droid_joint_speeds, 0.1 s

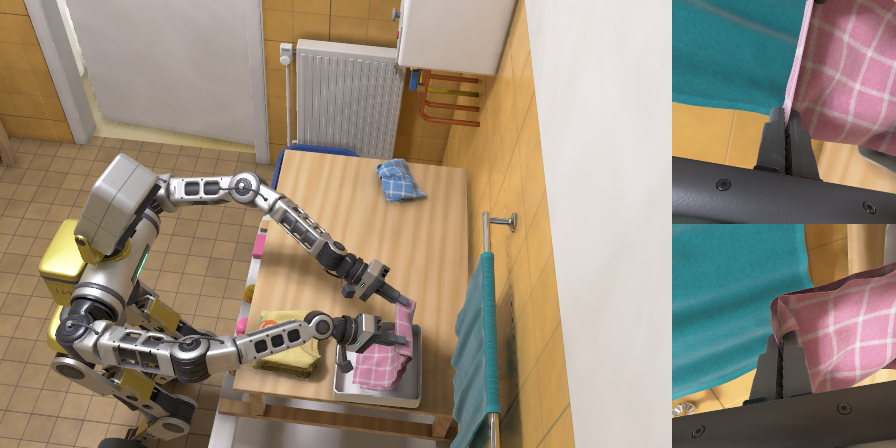R joints 104 10 -110 46 -117 28 145, 782 -77 1053, 92 18 -35, -35 -2 -94, 2. L joints 108 5 -122 46 -109 21 -25, 774 35 1052, 91 -26 -33, -35 -3 -94, 2. Torso joints 310. Base. Camera 720 -892 2484, -8 62 -78, 98 18 4

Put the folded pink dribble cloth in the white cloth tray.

[-0.29, -0.14, -0.01, -0.32, -0.67, -0.34, 0.51, 1.00, -0.33, -0.14, 0.03, -0.40, -0.67, -0.24, 0.44, 1.00, 0.000, 0.000, 0.000, 0.00]
